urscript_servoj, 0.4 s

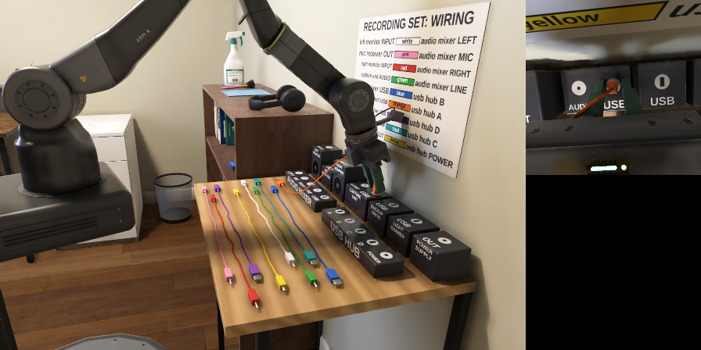R joints 21 61 66 2 31 -4, 685 -310 842, 36 -12 -93, -32 -95 0, 23. Torso joints 478. Base. Camera 19 -835 1153, 52 79 -34, 84 -55 0
servoj([0.3725, 1.0702, 1.1441, 0.0393, 0.5430, -0.0770])
rq_move(202)
set_torso([0.478])
set_base([0.000, 0.000, 0.0000])

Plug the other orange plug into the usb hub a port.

servoj([0.3700, 1.0112, 1.1875, 0.0309, 0.5598, -0.0589])
